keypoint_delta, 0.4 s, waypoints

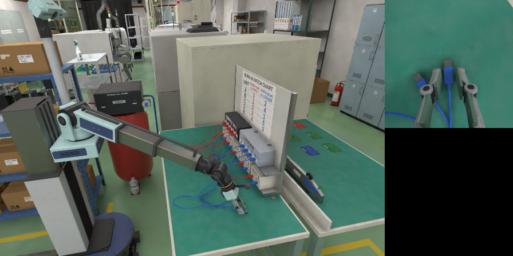R 203 839 806, 47 87 -18, -35 0 -94, 24. Base. Camera 861, -2 44 90, 100 4 0

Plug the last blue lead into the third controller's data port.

R500502500492500477508500523 B499500500
